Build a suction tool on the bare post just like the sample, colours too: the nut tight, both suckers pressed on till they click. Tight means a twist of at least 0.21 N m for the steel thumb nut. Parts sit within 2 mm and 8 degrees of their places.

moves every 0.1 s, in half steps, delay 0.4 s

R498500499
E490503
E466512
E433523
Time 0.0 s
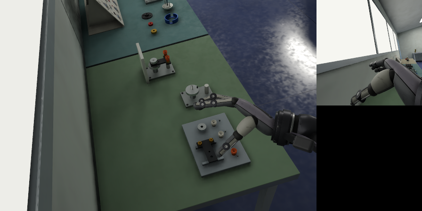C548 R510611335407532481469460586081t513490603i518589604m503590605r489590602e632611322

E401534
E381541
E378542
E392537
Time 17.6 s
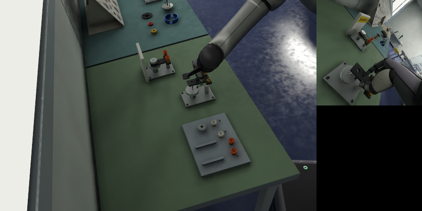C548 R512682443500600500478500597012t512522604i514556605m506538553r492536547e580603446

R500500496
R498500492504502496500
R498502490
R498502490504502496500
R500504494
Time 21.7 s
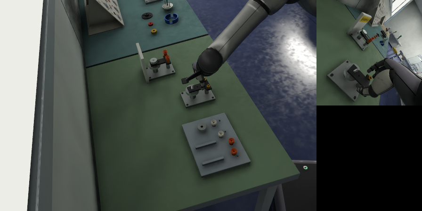C548 R512681439502600502478498598028t512511604i513567606m506537562r492534555e579604443

R491522392496432502500
R491526396496434502500
R494540416496446502500
R497552442496462500500
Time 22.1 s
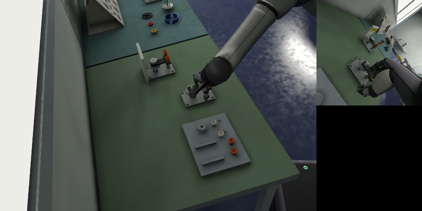C548 R512678421502600502461499592028t512511604i513567606m506537562r492534555e579602435

R498552468
R499540486
R500524494
R502512498
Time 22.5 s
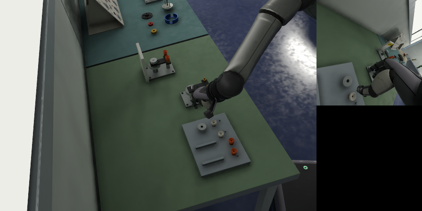C548 R511683404500600501431500573028t512511604i513567606m506537562r492534555e578604431

R502506500500500502500
hold
hold
hold
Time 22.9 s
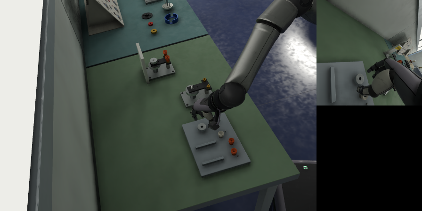C548 R510690400501600500425501566028t512511604i513567606m506537562r492534555e576607429

R500510500
R498524500
R496532500e491516488
R496530502
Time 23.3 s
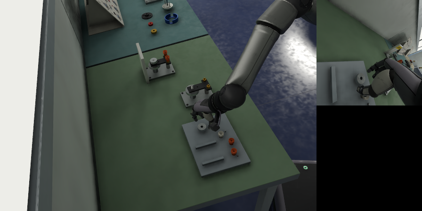C548 R510691400500600500425500566028t512511604i513567606m506537562r492534555e576607429

R498522502
R500512500
hold
hold
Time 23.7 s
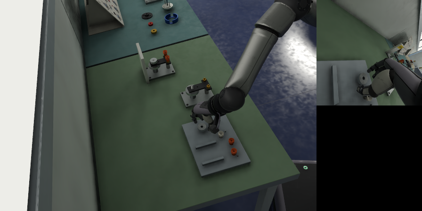C548 R510694401500600500425500566028t512511604i513567606m506537562r492534555e575609429

hold
Rt500504500i500495499
Rt500505500
Rt500505500i500494500
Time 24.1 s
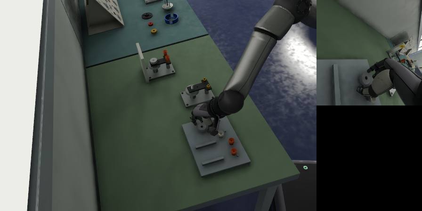C548 R509697401500600500425500566028t512511604i513567606m506537562r492534555e574610428

Rt500504500i500496500
Rt500504500i500496500
Rt500504500i500495500
Rt500504500i500495500
Rt500504500i500497500
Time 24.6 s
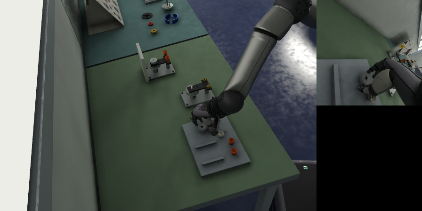C548 R509697401500600500425500566021t513516604i513561605m506537562r492534555e574610428

Ri500496499
Rt501510498i502490497m500500498r500500498
Rt501516496i502484495m500500497
Rt501516495i502484495r500500497
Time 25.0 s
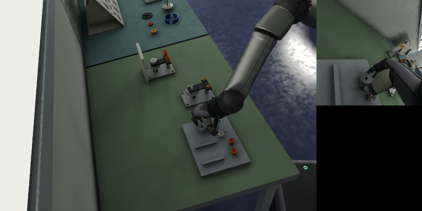C548 R509697401500600500425500566015t513519604i512558606m506537562r492534555e574610428

R502496500t501518495i502483495m500500497
R502482500r500500498
R500462502t502517495m500500497r500500498
R500434504r500500498
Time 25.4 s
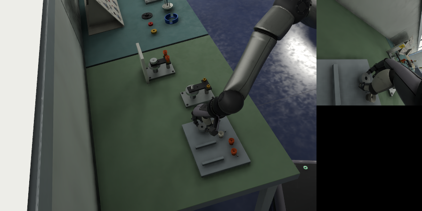C548 R509697401500600500425500566013t513521604i512556605m506537560r492534554e574610428

R500414510
R498410534m500500498r500500498
R495420564
R491442599
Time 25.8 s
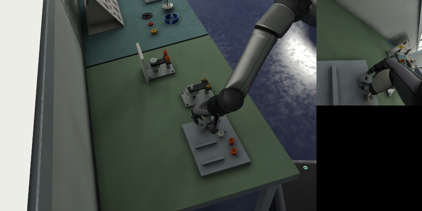C548 R509693401500600500425500566013t512521604i512556605m506537557r492534551e575609428

R488466623m500500498r500501498
R485480635e524486581
R487490637
R488500625
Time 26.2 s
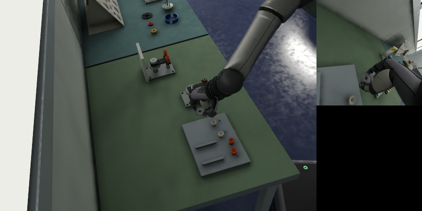C548 R509680407500600500425500566013t513521604i512556605m506537555r492534549e579603434

R491510605m500501499r500501500
R493516570
R496518540
R499512516
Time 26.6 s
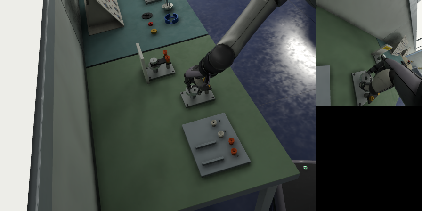C548 R506677428500600499425500566013t513521604i512556605m506537553r492535547e582600447

R500506504502500500500
R502502500
hold
hold
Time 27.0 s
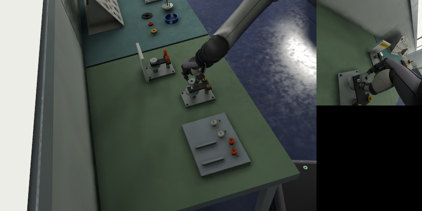C548 R505680440500600499425501566013t513521604i512556605m506538552r492535547e584601455

hold
hold
hold
R502498494
R502502496
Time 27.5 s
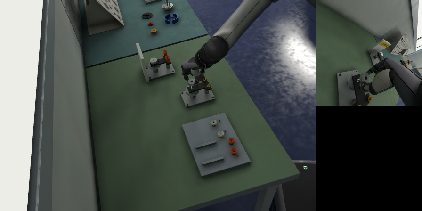C548 R505681441500600500425500566013t513521604i512556605m506538552r492535547e583601455

R502506498
R502508502
R502510502
R502510500
R502510498
R502510498
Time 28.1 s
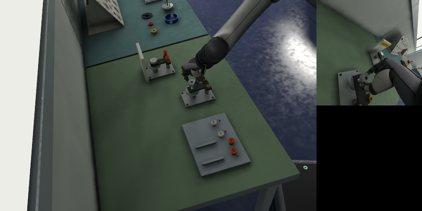C548 R505681440500600500425500566013t513521604i512556605m506538552r492535547e583602455

R502508498
R502508498
Rt500516495r500501499
hold
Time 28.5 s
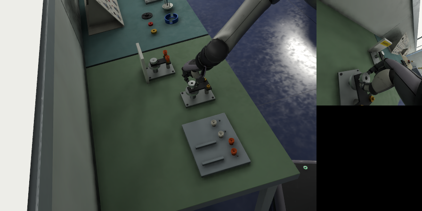C548 R505683441500600500425500566013t513521604i512556605m506538552r492535547e583602455

hold
R504500498t500512497i502487496
R508498494t500504499i501495499
R511498487t500499500i500501500
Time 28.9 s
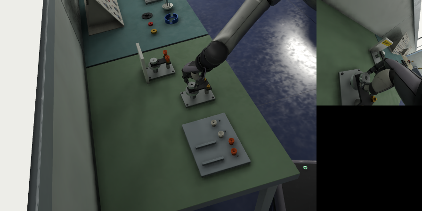C548 R505684440500600500425500566013t513521604i512556605m506538552r492536547e582603454

R517496483t500497500i500501500
R521494477t500495500i500501500
R525494477t500495500i500500499
R535496488t500488500i501506499m500499504r500499504
R546496500t500490500m500498506
R550496506m500499506r500499504
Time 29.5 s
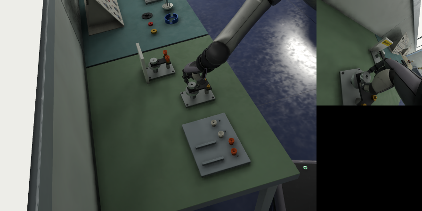C548 R506684440500600500425500566017t513521604i512562606m506538552r492536546e582602454

R544498502i501493500m499500505r500499504
R531498488i501491500m499500504r500499504
R515498479i501495500m500500503r500499504
R499498472i500499501
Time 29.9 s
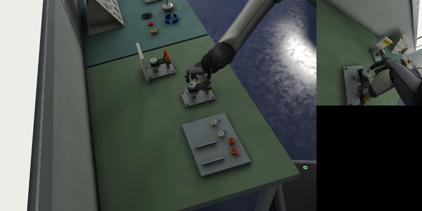C548 R510684438500600500425500566034t513511604i512578605m506537556r492535549e584600454

R486498469t500500501
R475500471
R465500474i501502500
R459500482
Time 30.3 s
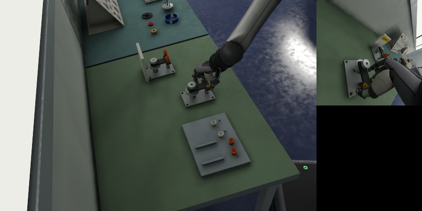C548 R516684437500600500425500566033t513508604i513570605m505536562r492534554e587597455

R460500494i502509500
R470502509i501511500
R483500521i500514500
R501500528i499514500
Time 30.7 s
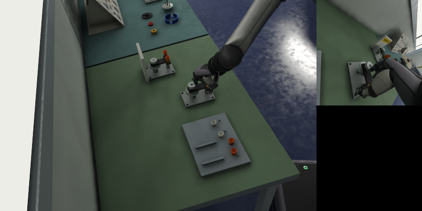C548 R513684433500600500425500566030t513507605i512564605m506536562r492534555e584599452

R516500533i499512500
R530500535
R540500532
R541498518i497495500e523478513
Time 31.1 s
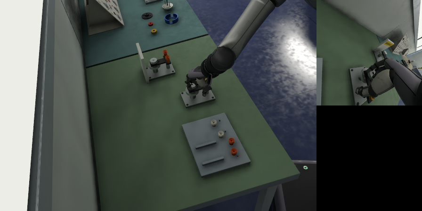C548 R508684432500600500425500566031t513508605i515566605m506536562r492534555e582601451

R538498504i497491501e518480505
R528498491i497491500e512486495
R515498479i498492500
R499498472i500496500
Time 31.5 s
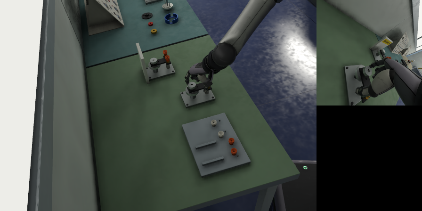C548 R511684438500600500425500566039t513508605i515583605m506536562r492534555e585600454

R486498469
R475500471
R465500476i502501500
R457500482
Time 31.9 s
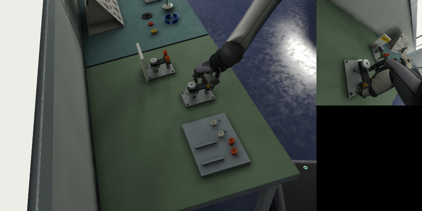C548 R516684438500600500425500566034t513508605i511572605m506536562r492534555e587597455

R460500496i502508501
R470502509i502511501
R485500521i501513501
R501500528i500513500
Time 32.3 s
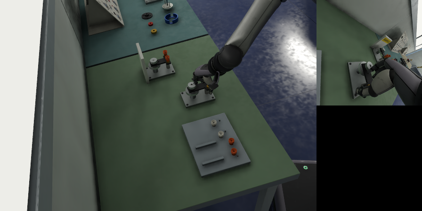C548 R513684433500600500425500566030t513508605i512564605m506536562r492534555e585599451

R516500533i500510499
R530500535i497508499
R538500532i495502499
R541498520i495495500
